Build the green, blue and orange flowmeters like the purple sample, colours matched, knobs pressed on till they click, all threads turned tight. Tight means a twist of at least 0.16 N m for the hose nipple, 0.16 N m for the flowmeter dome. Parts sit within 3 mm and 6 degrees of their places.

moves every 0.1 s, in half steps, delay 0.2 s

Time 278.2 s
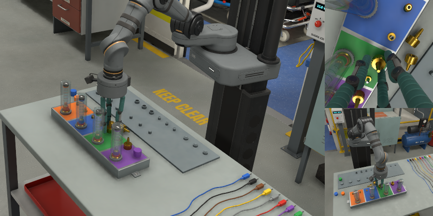C529 R479729616499600500469500595031e508620654

hold
hold
hold
R500500500500500500490
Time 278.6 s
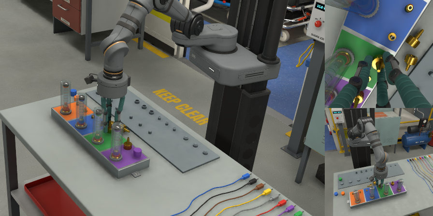C529 R480729616499600500469500595025e508620654

R500500500500526500500
R500500500497574501500
R500500500497604501500
R500500500498612499500
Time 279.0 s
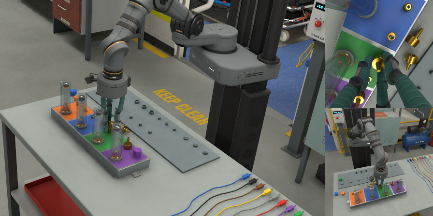C529 R480729616499600500485500599025e508620654

R498500499498614499500
R498500499498614499500
R498500499497614501500
R498500499497616501500
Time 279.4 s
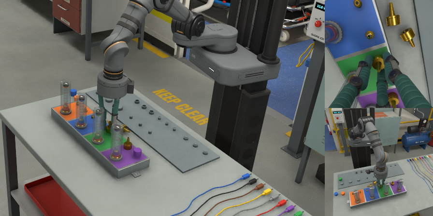C529 R480729616499600500565501576025e509619653

R498500499497614501500
R498500499497614501500
R498500499497614501500
R498500499497616501500
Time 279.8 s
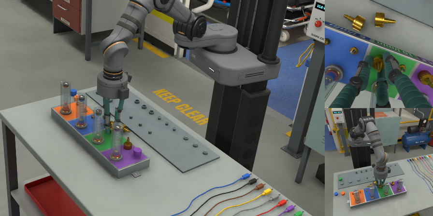C529 R480729616499600500600501499025e509619651

R500500500497614501500
R500500500499614502500
R500500500499616502500
R500500500499616502500
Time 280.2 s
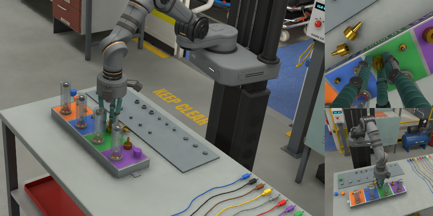C529 R480729616500600500563500422025e510618650

R500500500499614502500
R500500500499614502500
R500498500499614502500
R500498500499614502500
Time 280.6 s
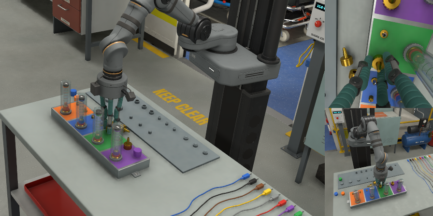C529 R480729616499600499480499402025e511618649

R500498500500614500500
R500498500500616500500
R500498500500614500500
R500498500500614500500
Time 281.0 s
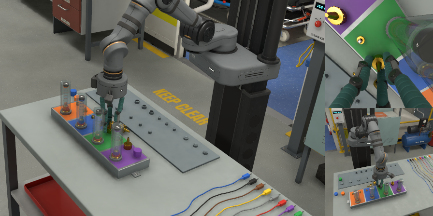C529 R480729616499600499412499453025e512617648

R500498500500616500500
R500498500500614500500
R500498500500588500500
R500498500500542500500
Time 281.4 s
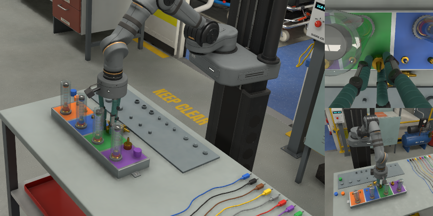C529 R479729616499600500408499538025e514618646

hold
hold
hold
hold
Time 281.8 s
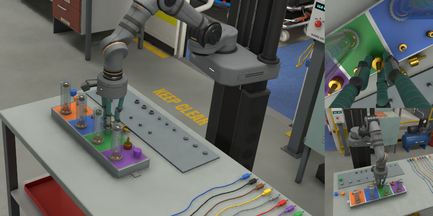C529 R479729616499600500422499563025e515618646

hold
R500496500
hold
hold
R500496500500500500510
R500496500500500500508
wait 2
R500502500500474500500
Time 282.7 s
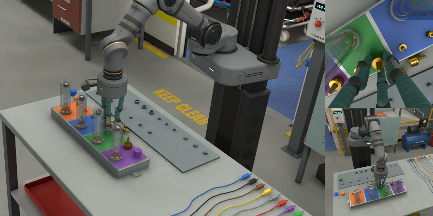C529 R479729616499600500423499563033e515618646

R500502500500428500500
R502500501500396500500
R501500503500388500500
R500500500500388500500
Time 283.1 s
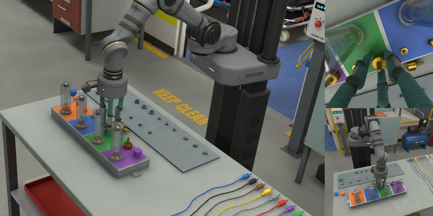C529 R479729616499600499405499532033e514618647

R498500499500386500500
R500500500502388501500
R500500500502388501500
R500500500501388498500
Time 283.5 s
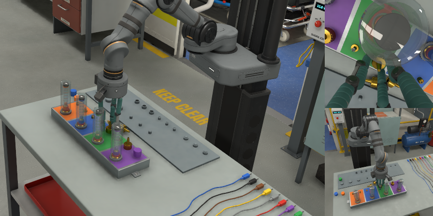C529 R479729616498600499415498448033e512617648

R499500502501388498500
R499500502500388500500
R500500500500388500500
R500500500500388500500
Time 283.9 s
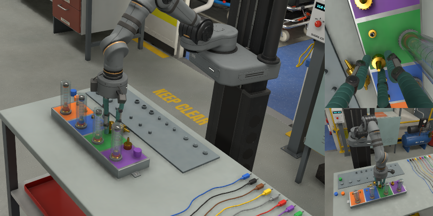C529 R479729616499600500484499401033e511617649

R500500500500386500500
R500500500502388501500
R500500500503388499500
R500500500503386499500
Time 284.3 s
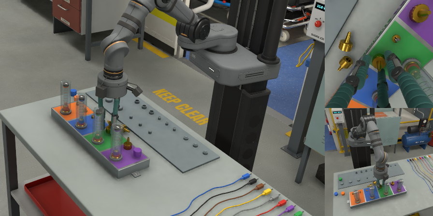C529 R479729616498600499564500423033e510617651

R500500500500386500500
R500500500500388500500
R500500500501388498500
R500500500503386499500
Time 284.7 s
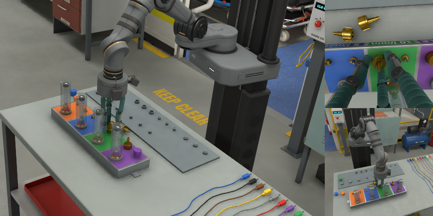C529 R479729616498600499600502499033e509618652

R498500499502388501500
R500500500500388500500
R500500500500388500500
R500500500500388500500
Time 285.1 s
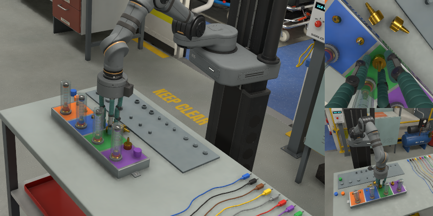C529 R479729616498600500565501576033e509619653

R500500500502388501500
R500500500502408501500
R500500500500444500500
R500500500500474500486
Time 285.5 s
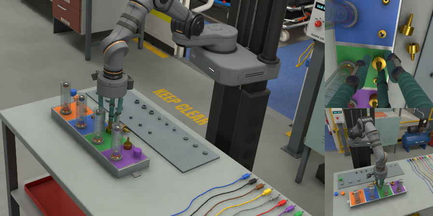C529 R480729616498600500487500599033e508620654

hold
hold
hold
hold
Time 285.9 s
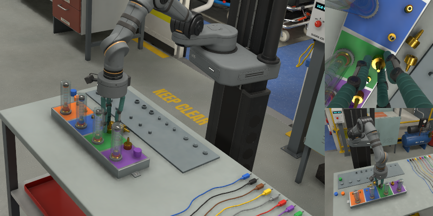C529 R480729616498600500469500595027e508620654

hold
R499500502501500498490
hold
R499500502500526500500
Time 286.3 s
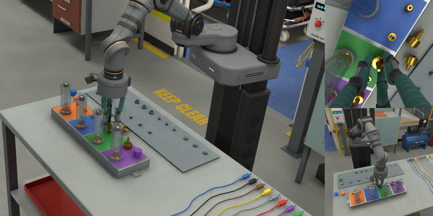C529 R480729616498600499469500595025e508620654

R499500502498572499500
R500500500498604499500
R499500502500614500500
R500500500500616500500
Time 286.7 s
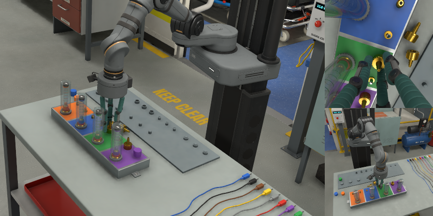C529 R480729616498600499505501600025e509619654

R499500502498614499500
R500500500498614499500
R500500500498614499500
R500500500498616499500
